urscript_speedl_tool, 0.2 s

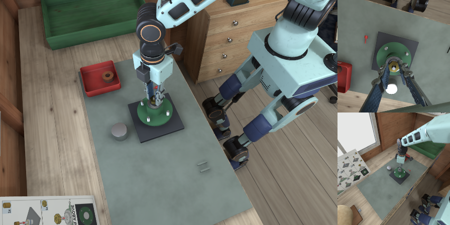R -30 601 431, 0 100 0, 77 0 -64, 26. Base. Camera 748, 2 85 52, 100 -3 0

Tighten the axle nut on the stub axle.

speedl(in_tool([0.000, 0.000, 0.000, 0.00, -0.03, 0.00]), a=5)
rq_move(185)
set_base([0.000, 0.000, 0.00])
